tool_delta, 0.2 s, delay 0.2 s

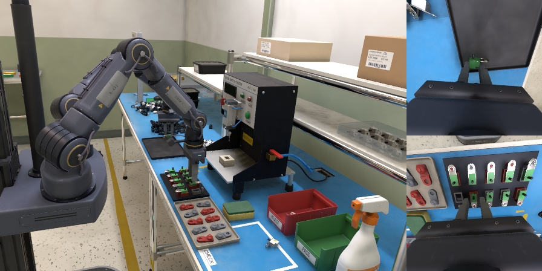R -14 562 1109, 0 100 0, -36 0 93, 26. L -158 586 1636, 0 100 0, -99 0 -15, 21. Base. Camera 622, 2 34 94, 100 -5 0

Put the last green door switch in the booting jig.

R504530443489496440500 L577502475504523494479 B500500500
